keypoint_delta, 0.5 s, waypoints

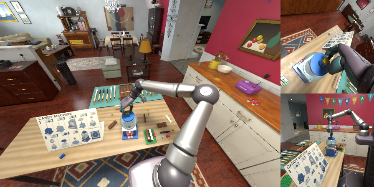R -94 565 430, -1 100 0, -90 -1 -44, 21, tips 14 29 124, 24 64 125, 6 65 125, -10 43 56, -22 42 51. Base. Camera 853, 0 66 75, 100 0 0

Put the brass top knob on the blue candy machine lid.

R499501499487500468519501535t503532487i497485494m500484493r500500500l501499501 B500500500
